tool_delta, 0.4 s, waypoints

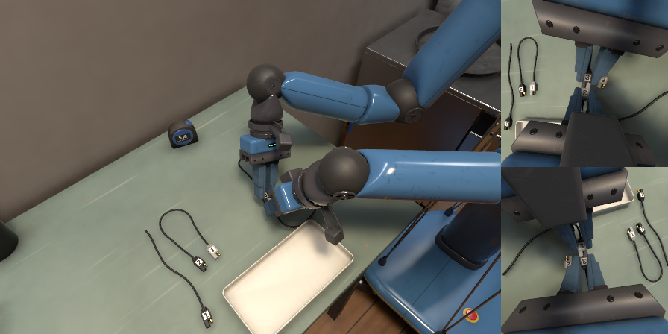R 3 583 404, -4 86 -51, -85 -29 -44, 16. L 23 588 364, -44 86 27, 85 29 44, 16. Camera 636, -4 78 63, 100 5 0

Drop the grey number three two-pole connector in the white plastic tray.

R500500500500500500484 L490500495500500500484
